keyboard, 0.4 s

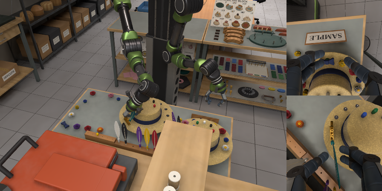R -68 895 961, -13 90 41, 83 -12 54, 22, tips 0 -20 146, 12 19 147, -12 19 147. L 410 915 1073, 0 100 0, 88 0 -48, 40, tips 0 29 146, 12 -28 146, -12 -28 146. Base. Camera 1086, -1 62 78, 100 1 0

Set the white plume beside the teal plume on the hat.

R> d7 r49 s24 k2 q2 l2 z4 thumb 0 -1 0 index 0 2 0 middle 0 2 0 L> x1
